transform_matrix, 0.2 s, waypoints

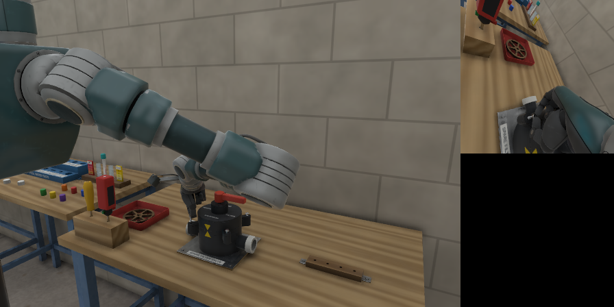R 447 -82 115, 10 -10 -99, 71 71 0, 0, tips 17 34 106, 19 54 108, 6 44 67, -10 41 59, -22 41 54. Base. Camera -272 -641 538, 84 49 -24, 50 -86 -1
matrix: -0.701 0.706 0.099 0.447 0.698 0.708 -0.105 -0.082 -0.144 -0.004 -0.990 0.115; gripper: 0.000; thumb: 0.017 0.034 0.106; index: 0.019 0.054 0.108; middle: 0.006 0.044 0.067; ring: -0.010 0.041 0.059; little: -0.022 0.041 0.054
base: 0.000 0.000 0.000

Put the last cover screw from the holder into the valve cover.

matrix: -0.701 0.706 0.099 0.448 0.698 0.708 -0.105 -0.082 -0.144 -0.004 -0.990 0.111; thumb: 0.018 0.037 0.105; index: 0.020 0.050 0.106; little: -0.021 0.040 0.055
